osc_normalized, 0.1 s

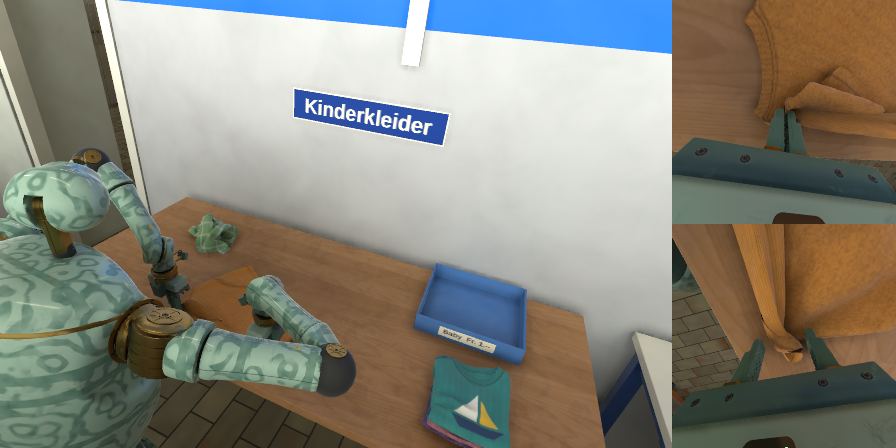R 369 -279 833, 1 0 -100, 100 0 1, 56. L 374 51 834, 4 -9 -100, -5 -100 9, 3. Base. Camera -220 -704 1665, 79 34 -51, 43 -90 6

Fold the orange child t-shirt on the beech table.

[0.005, -0.003, -0.003, 0.000, 0.000, 0.000, -0.03, 0.000, 0.000, 0.000, 0.000, 0.000, 0.000, 1.00, 0.000, 0.000, 0.000]
